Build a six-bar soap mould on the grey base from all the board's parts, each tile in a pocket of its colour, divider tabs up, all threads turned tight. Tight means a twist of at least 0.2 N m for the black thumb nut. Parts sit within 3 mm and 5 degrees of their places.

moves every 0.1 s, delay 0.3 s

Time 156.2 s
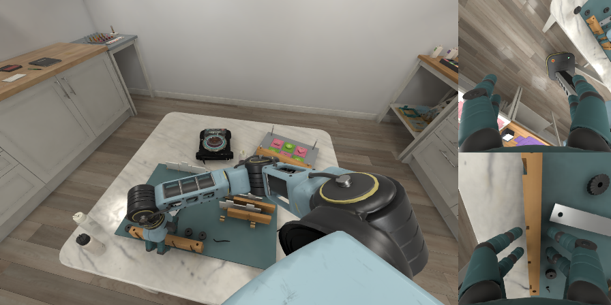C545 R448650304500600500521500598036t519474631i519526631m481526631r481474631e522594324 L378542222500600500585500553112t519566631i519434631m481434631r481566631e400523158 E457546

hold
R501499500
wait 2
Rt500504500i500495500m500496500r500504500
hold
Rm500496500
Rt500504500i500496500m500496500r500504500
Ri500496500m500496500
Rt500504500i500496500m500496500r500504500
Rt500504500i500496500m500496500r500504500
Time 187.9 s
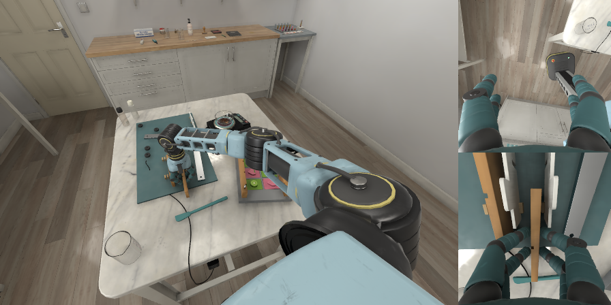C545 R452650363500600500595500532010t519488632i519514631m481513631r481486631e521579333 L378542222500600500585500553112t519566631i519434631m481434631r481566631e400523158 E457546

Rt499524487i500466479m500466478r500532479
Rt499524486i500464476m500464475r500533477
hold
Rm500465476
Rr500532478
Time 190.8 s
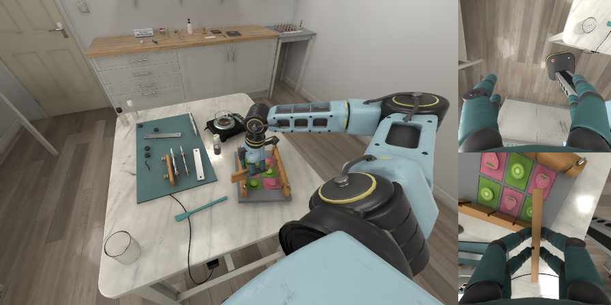C545 R520625353500600500536500407006t519491630i519513631m481511631r481490630e587548321 L378542223500600500585500553112t519566631i519434631m481434631r481566631e399523158 E457546

R507516499
hold
hold
hold
hold
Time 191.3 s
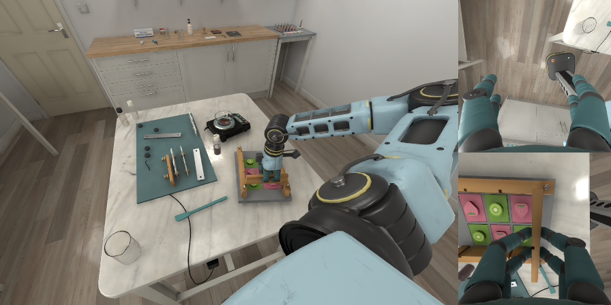C545 R533633351500600500508500400006t519491630i519513631m481511631r481490630e590541316 L378542223500600500585500553112t519566631i519434631m481434631r481566631e399522158 E457546

R500499499t500522488i499464476m499465475r499532478
hold
hold
R499500499
R499499499
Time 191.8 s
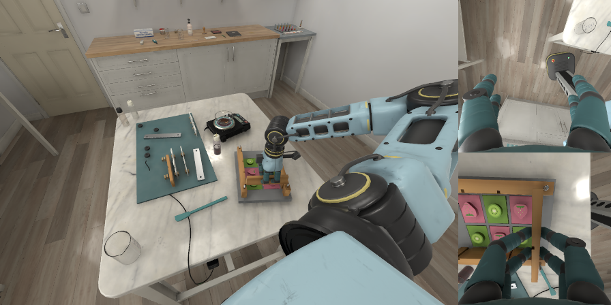C545 R533634351501600500508500400006t519491630i519513631m481511631r481490630e590541317 L378542223500600500585500553112t519566631i519434631m481434631r481566631e399523158 E457546

hold
hold
hold
hold
hold
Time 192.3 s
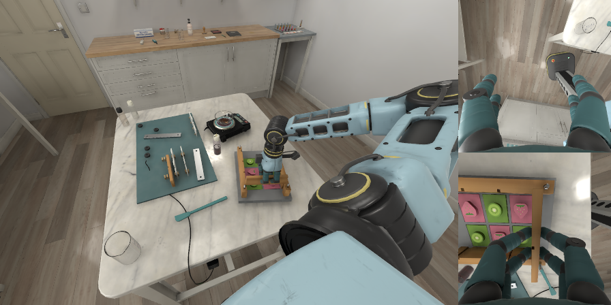C545 R533634351501600500508500400006t519491630i519513631m481511631r481490630e590542317 L378542223500600500585500553112t519566631i519434631m481434631r481566631e399522158 E457546

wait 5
R501500499
hold
hold
R502501498
R502502498
R501503498
R501504499
R501505499t500521489i499464475m499465475r499532478
R501506499
R500505499
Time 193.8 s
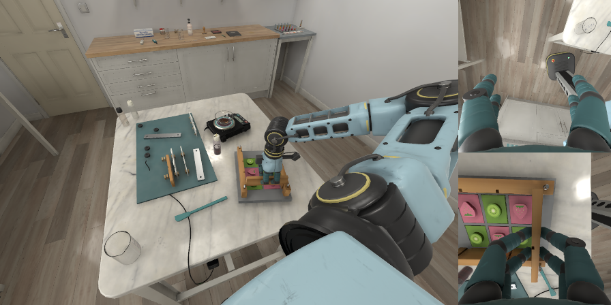C545 R533635351500600500508500400006t519491630i519513631m481511631r481490630e590542317 L378542223500600500585500553112t519566631i519434631m481434631r481566631e399522158 E457546

hold
hold
hold
hold
R501503499
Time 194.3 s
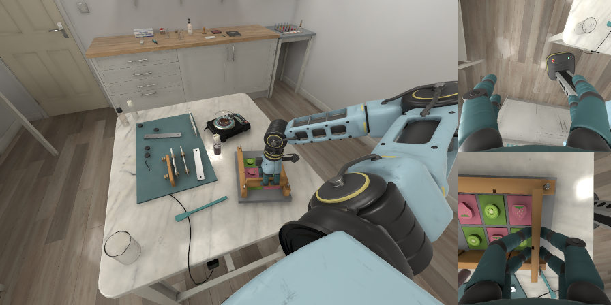C545 R533637351501600500508500400006t519491631i519512631m481511631r481490630e590543317 L378542223500600500585500553112t519566631i519434631m481434631r481566631e399522158 E457546

R501508499
R501514499
R501517499
R501518499
R500517499
R500514499
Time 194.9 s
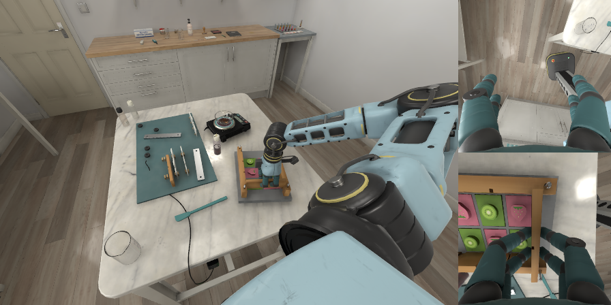C545 R533640351500600500508500400006t519491631i519512631m481511631r481490630e589544318 L378542223500600500585500553112t519566631i519434631m481434631r481566631e399522158 E457546

R500511499
hold
hold
hold
hold
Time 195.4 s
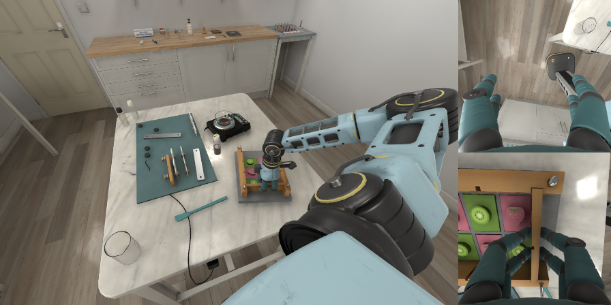C545 R533646351501600500508500400006t519491631i519512631m481511631r481490630e588547320 L378542223500600500585500553112t519566631i519434631m481434631r481566631e399522158 E457546

Rt500511495i499480490m499480490r499518491
Rt500501500i500501500m500501500r500501500
Rt500498500i500502500m500502500r500498500
Rt500496500i500504500m500504500r500496500
Rt500493500i500505500m500505500r500494500
Rt500493500i500505500m500505500r500494500
Rt500496500i500502500m500503500r500497500
Rm500501500
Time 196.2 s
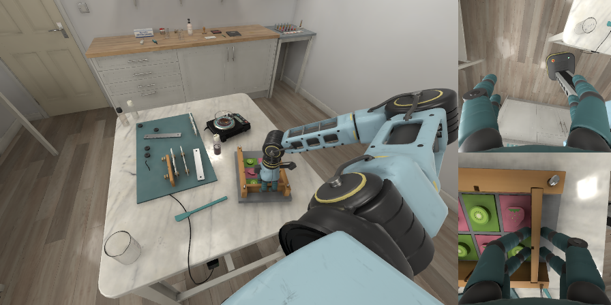C545 R533647351501600500508500400013t519487631i519516631m481515631r481486631e588547320 L378542223500600500585500553112t519566631i519434631m481434631r481566631e399522158 E457546

Ri500499500
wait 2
R501490499t500496500i500503500m500503500r500496500
R499478499500499500500
R488465501500493500500m500503500
R475458502500486501500
R460463503500478501500
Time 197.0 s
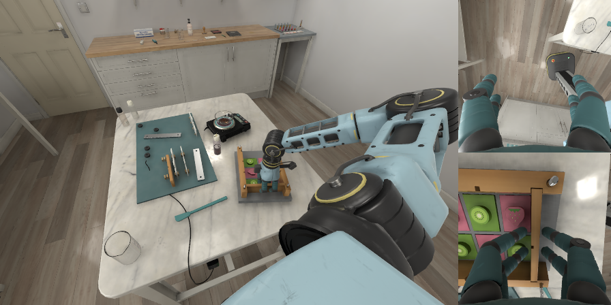C545 R533645351501600500508500400023t519480631i519519631m481519631r481481631e588547320 L378542223500600500585500553112t519566631i519434631m481434631r481566631e399522158 E457546

R450473503500471500500
R443485504500467500500
R441491504500466500500
R440496504500466500500
R440497504500466501500e455537524
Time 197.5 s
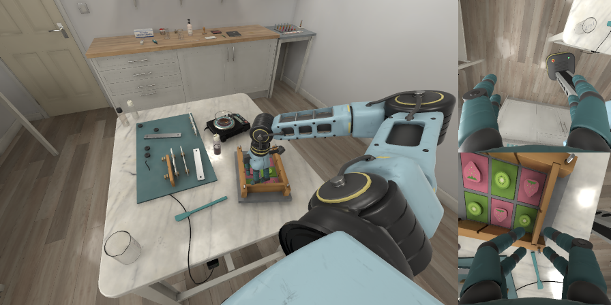C545 R520631352500600500534500406027t519478631i519521631m481521631r481478631e586548322 L378542223500600500585500553112t519566631i519434631m481434631r481566631e399522158 E457546

R440499503500466501500
R440499503501466501500
R440499503501465500500
R440499504501465500500
R440499504501466500500
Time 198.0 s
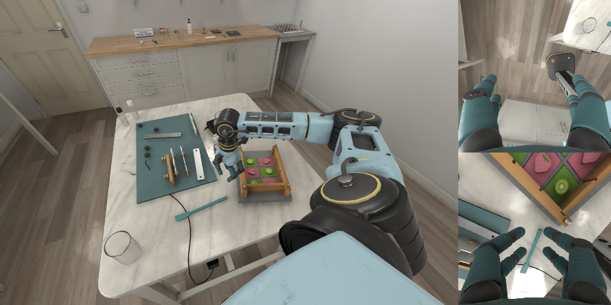C545 R495630354500600499574499433027t519478631i519521631m481521631r481478631e570565332 L378542223500600500585500553112t519566631i519434631m481434631r481566631e399522158 E457546

R440499504501466501500
R441500503501466501500
R441502504501466501500
R441505504500466501500
R442508504500467501500
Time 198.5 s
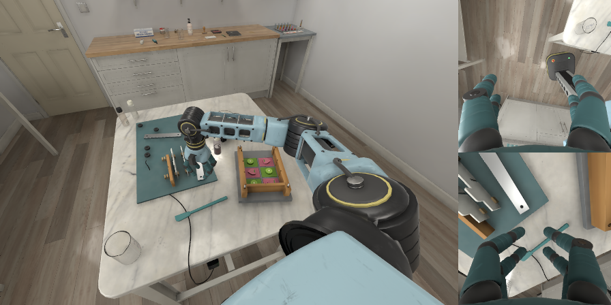C545 R470630356501600499597499477027t519478631i519521631m481521631r481478631e546573337 L378542222500600500585500553112t519566631i519434631m481434631r481566631e399522158 E457546

R449515504501470501500
R458521503501475501500
R473524502501483501500
R486523501
R496517501
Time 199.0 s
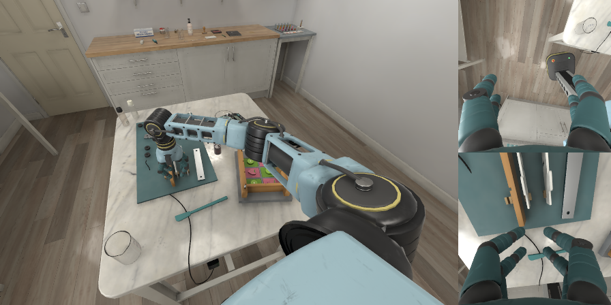C545 R446633358501600499597499523027t519478631i519521631m481521631r481478631e521574335 L378542222500600500585500553112t519566631i519434631m481434631r481566631e400522158 E457546

hold
R502503501501500501500
hold
hold
hold
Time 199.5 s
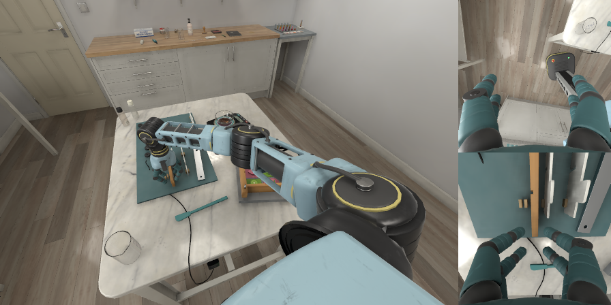C545 R441640358501600500594499534027t519478631i519521631m481521631r481478631e511575331 L378542222500600500585500553112t519566631i519434631m481434631r481566631e400523158 E457546

hold
hold
R503499500
hold
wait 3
R501505500
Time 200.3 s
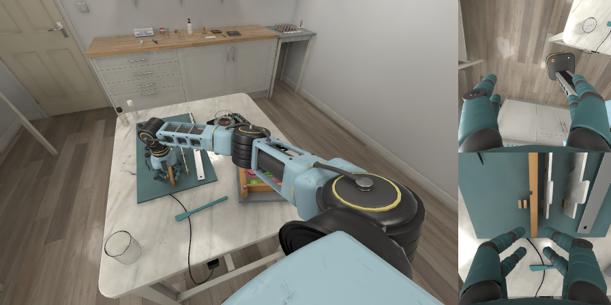C545 R441640358500600500594500534027t519478631i519521631m481521631r481478631e512575331 L378542222500600500585500553112t519566631i519434631m481434631r481566631e400523158 E457546

R501511500
R501517500
R501520500
R502519500
R502515500
hold
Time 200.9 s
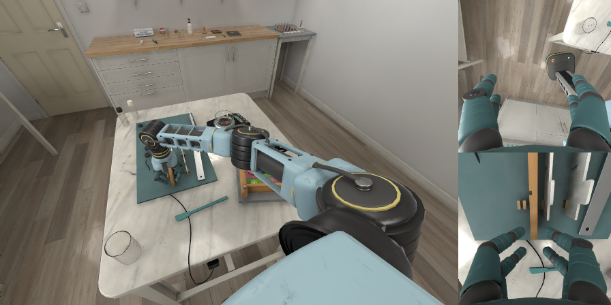C545 R441643359500600500594500534027t519478631i519521631m481521631r481478631e511576331 L378542222500600500585500553112t519566631i519434631m481434631r481566631e400523158 E457546

hold
hold
R501500499
hold
hold
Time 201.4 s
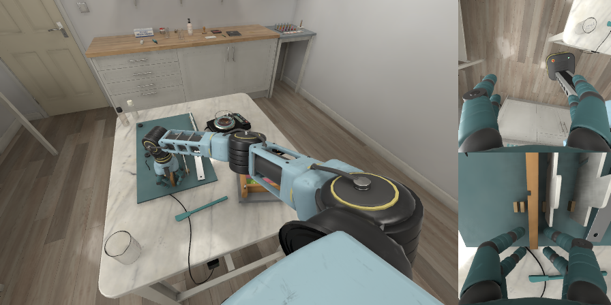C545 R441649359500600500594500534027t519478631i519521631m481521631r481478631e510578329 L378542222500600500585500553112t519566631i519434631m481434631r481566631e400523158 E457546

hold
Rt500505500i500495500m500494500r500505500
hold
Rt500505500i500495500r500505500
Rt500505500i500495500m500494500r500505500
Rt500505500i500495500m500494500r500505500
Rt500505500i500495500m500494500r500505500
Rt500505500i500495500m500494500r500505500
